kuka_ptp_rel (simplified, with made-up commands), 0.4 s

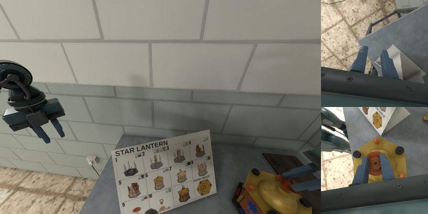R joints 62 115 -80 112 -45 69 -94, 262 -429 239, 14 59 -79, 97 -23 0, 24. L joints 114 69 -100 109 -78 99 -101, 411 336 336, 0 1 -100, 62 -78 0, 28. Torso joints 489. Base. Camera 119 -6 619, 85 -6 -53, -7 -100 0

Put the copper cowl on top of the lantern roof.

R: PTP_REL {A1 -0.35, A2 -0.60, A3 -1.30, A4 -0.30, A5 -0.21, A6 -1.29, A7 -0.91}
R: GRIP(17.8)
